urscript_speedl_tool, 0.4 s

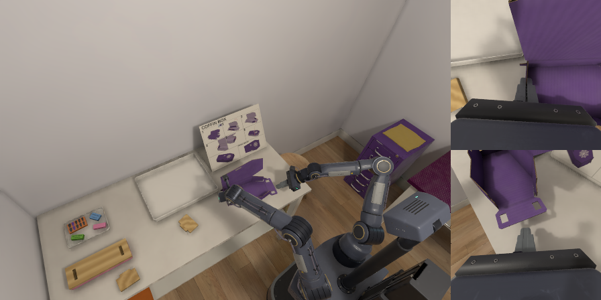R 339 1256 808, -71 70 1, 1 0 100, 0. L 38 1217 720, -16 87 47, 95 1 31, 1. Base. Camera 1319, 2 76 65, 100 -3 0

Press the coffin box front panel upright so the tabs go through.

speedl(in_tool([0.003, 0.002, 0.002, 0.01, -0.02, -0.01]), a=5) # right
rq_move(255) # right
speedl(in_tool([-0.001, 0.000, -0.001, 0.00, 0.00, 0.00]), a=5) # left
rq_move(254) # left
set_base([0.000, 0.000, 0.000])
